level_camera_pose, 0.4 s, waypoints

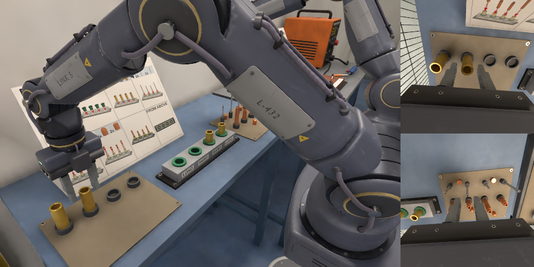R 127 307 904, 0 100 0, 63 0 77, 26. L -261 377 401, 0 100 0, 63 0 77, 42. Base. Camera 448, 0 50 86, 100 0 0
R532577476500600500563500577026 L435594350500600500563500577042 B500500500

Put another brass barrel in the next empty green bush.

L435597350500600500563500577042
